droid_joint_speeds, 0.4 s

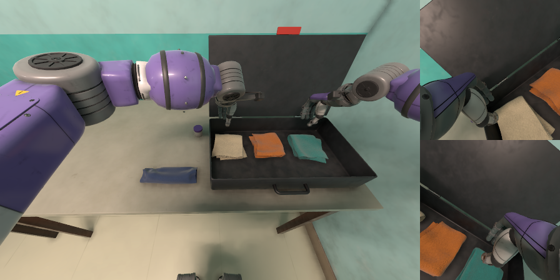R joints 132 66 -120 89 81 -43 30, 579 -378 163, -3 2 -100, 100 0 -3, 29, tips 15 25 124, 21 68 125, 4 68 126, -13 69 122. L joints 115 11 -98 85 56 -72 80, 579 -67 162, -3 -1 -100, -100 5 3, 28, tips 15 -25 124, 21 -68 126, 4 -68 125, -12 -69 122. Torso joints 439. Base. Head 0 49. Camera 162 0 520, 66 0 -75, 0 -100 0

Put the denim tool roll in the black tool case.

[0.06, -0.01, -0.06, 0.08, -0.06, -0.01, 0.11, 0.68, -0.002, -0.006, 0.001, 0.000, 0.008, 0.000, 0.000, 0.006, 0.001, 0.000, 0.008, 0.000, 0.03, 0.06, -0.02, 0.08, 0.01, 0.00, 0.02, 0.69, 0.000, 0.007, 0.000, 0.000, -0.006, 0.000, 0.000, -0.008, 0.000, 0.000, -0.007, 0.000, -0.001, 0.000, 0.000, 0.000, 0.00, 0.00]
